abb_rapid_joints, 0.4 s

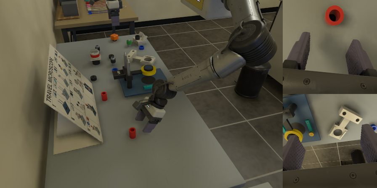R joints 80 29 -80 106 83 -97 76, 489 -83 296, 0 0 -100, 0 -100 0, 94. L joints 72 68 -117 100 29 -36 83, 481 453 52, 50 9 -86, 18 -98 0, 61. Torso joints 389. Base. Camera 645 1016 694, -21 -74 -64, -96 27 -1
T_ROB_R: MoveAbsJ [80.0,29.0,-80.2,105.8,82.9,-97.1,75.6], vmax, fine, tool0;
T_ROB_R: g_MoveTo 94.0;
T_ROB_L: MoveAbsJ [72.2,68.0,-117.3,100.2,29.3,-36.2,83.1], vmax, fine, tool0;
T_ROB_L: g_MoveTo 61.2;
Set_torso [388.9];
Set_base [0.0,0.0,0.0];

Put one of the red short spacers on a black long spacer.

T_ROB_R: MoveAbsJ [80.1,29.0,-80.1,105.8,82.9,-97.2,75.6], vmax, fine, tool0;
T_ROB_L: MoveAbsJ [72.9,66.0,-119.2,97.7,29.3,-34.7,84.3], vmax, fine, tool0;
T_ROB_L: g_MoveTo 56.2;
